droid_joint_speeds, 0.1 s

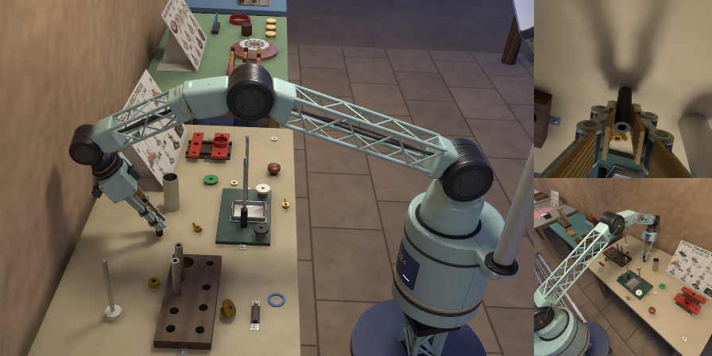R joints 13 65 51 -6 93 -11, 886 -233 61, -50 0 -87, -1 -100 0, 20. Torso joints 26. Base. Camera 932 1166 1185, -22 -79 -57, -97 24 4

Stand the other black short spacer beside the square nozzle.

[0.03, -0.23, 0.21, -0.01, 0.02, -0.03, 1.00, 0.000, 0.000, 0.000, 0.00]
